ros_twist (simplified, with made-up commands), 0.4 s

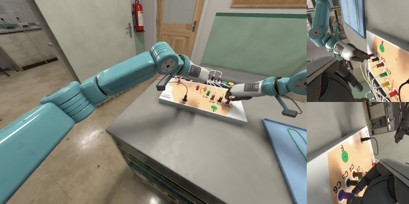R 570 -370 70, 50 -21 -84, 39 92 0, 0, tips 16 36 124, 16 58 125, 6 44 63. L 597 -183 162, 77 -32 -56, 38 92 0, 8, tips 15 -31 124, 16 -64 126, 6 -44 74. Base. Head 0 43. Camera 201 0 391, 73 0 -68, 0 -100 0

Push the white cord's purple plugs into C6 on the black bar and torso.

right_twist: {linear: {x: -0.001, y: 0.002, z: 0.008}, angular: {x: 0.02, y: 0.01, z: 0.00}}
right_gripper: {position: 0.000}
right_thumb: {thumb_x: -0.004, thumb_y: -0.037, thumb_z: 0.016}
right_index: {index_x: -0.007, index_y: 0.032, index_z: 0.012}
right_middle: {middle_x: 0.000, middle_y: 0.000, middle_z: 0.000}
left_twist: {linear: {x: 0.000, y: 0.000, z: 0.000}, angular: {x: 0.00, y: 0.00, z: 0.00}}
left_gripper: {position: 0.008}
left_thumb: {thumb_x: 0.000, thumb_y: 0.000, thumb_z: 0.000}
left_index: {index_x: 0.000, index_y: 0.000, index_z: 0.000}
left_middle: {middle_x: 0.000, middle_y: 0.000, middle_z: 0.000}
cmd_vel: {linear: {x: 0.000, y: 0.000}, angular: {z: 0.000}}
head: {pan: 0.00, tilt: 0.00}
